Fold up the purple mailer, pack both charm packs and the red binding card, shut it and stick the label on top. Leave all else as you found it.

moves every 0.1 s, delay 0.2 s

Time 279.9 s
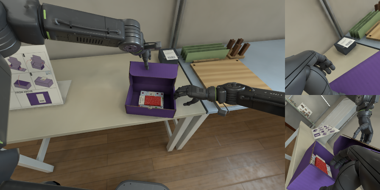C550 R543621340450586512417448520048t513509604i517570605m503569605r490570602l477572591e613558275 L503585367522597504489507401052t513494604i518430605m504431605r490429602l477428592e424525310 E505550

R499512499 Lt498496500
Lt498496500
hold
Rm501496501
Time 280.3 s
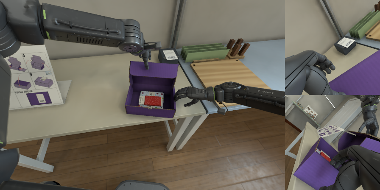C550 R543624341450586511416449518051t513509604i517571605m503573604r490570602l477572591e611560277 L503585367522597504489507401049t512492604i518430605m504431605r490429602l477428592e423525311 E505550

Ri501497500m501495501 Lt499497500
R498506500
Ri500496500m500494501
Rm500493502
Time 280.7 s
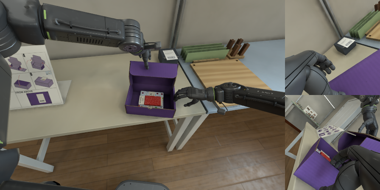C550 R543624341450586512416448518051t513509604i518572605m504573604r490570602l477572591e611561277 L503585367522597504489507401048t513491604i518430605m504431605r490429602l477428592e424525311 E505550

L499502497499500496500t499495500i500504500m500504500r500504500l500504500
Ri500495500m500492502 L501506485496501484500t500494500i500503500m500502500
Rm500491501 L502511472495501476500t501487498i500507499m500504499r500503500l500502500
Rm500491501 L499516464501502479500t501500500i500501500m499500500
Rm500490501 L497519462508501487500t501505500i500498500m500499500r500499500l500498500
